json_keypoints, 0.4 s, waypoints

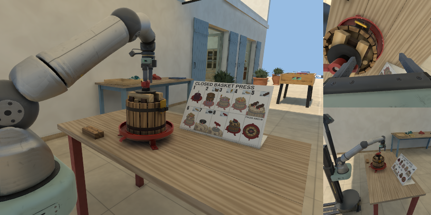R 661 203 271, -1 0 -100, 84 54 0, 110. Base. Camera -27 -482 361, 74 63 -23, 65 -76 1
{"arm": {"points": [662.1, 203.2, 390.8, 606.6, 168.4, 271.0, 716.0, 238.6, 270.5]}, "base": [0.0, 0.0, 0.000]}

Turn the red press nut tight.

{"arm": {"points": [622.2, 151.4, 391.0, 587.8, 96.0, 271.1, 656.2, 206.4, 270.8]}, "base": [0.0, 0.1, 0.000]}
